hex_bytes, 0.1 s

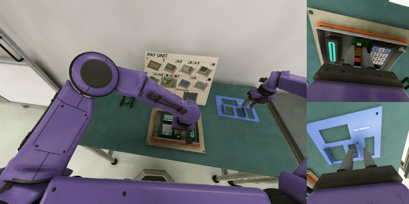R 574 571 395, 0 100 0, 98 0 -20, 33. L 136 585 234, 0 100 1, -99 0 14, 23. Base. Camera 635, 0 81 59, 100 0 0

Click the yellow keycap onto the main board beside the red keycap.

800800800800800800A628008007F3800800800FFF800800800
